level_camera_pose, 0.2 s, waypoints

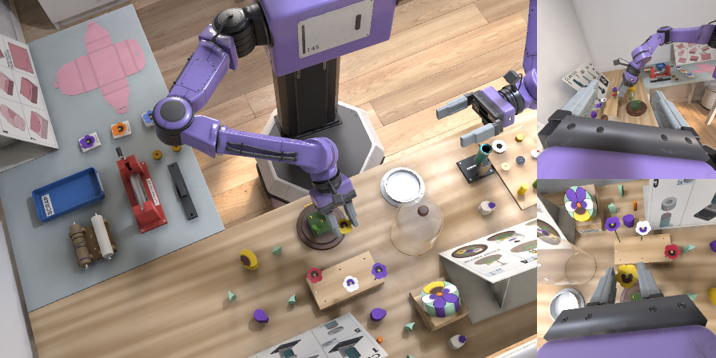R 77 1370 482, 30 79 -54, -87 0 -49, 38. L 322 1191 647, -92 7 -38, -34 34 88, 94. Base. Camera 2332, -7 91 41, 100 8 0
R519843371530579446413500451038 L580798412408507462466534588094 B500500500

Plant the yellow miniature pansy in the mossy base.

R506841382529579447413499451035
